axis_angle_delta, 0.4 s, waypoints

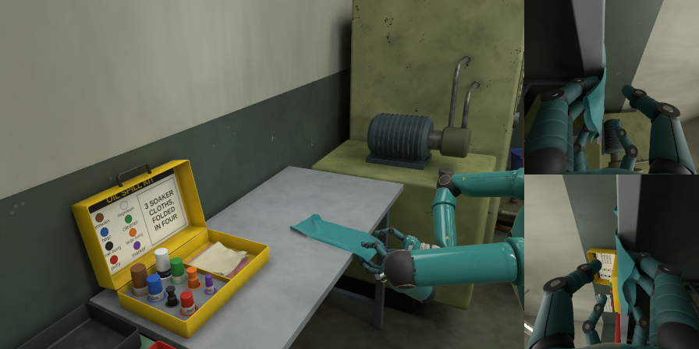R 569 -54 857, 99 11 12, 12 2 -99, 29, tips 0 -23 145, 12 23 146, -12 24 146. L 582 49 860, 92 -36 13, -12 4 99, 31, tips 0 23 145, 12 -25 146, -12 -25 147. Base. Camera 195 1243 1643, 51 -78 -37, -85 -53 -6

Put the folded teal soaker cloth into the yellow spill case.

right position: -0.7 0.0 0.4; rotation: -0.02 0.07 -1.00 1.2; gripper: 1.1; thumb: 0.0 0.9 -0.2; index: 0.0 -0.7 -0.2; middle: 0.0 -0.7 -0.2
left position: -0.3 0.1 0.4; rotation: 0.00 0.00 -1.00 1.6; gripper: 1.8; thumb: 0.0 -0.5 -0.1; index: 0.0 0.6 -0.1; middle: 0.0 0.6 -0.1
base: 0.0 0.0 0.0
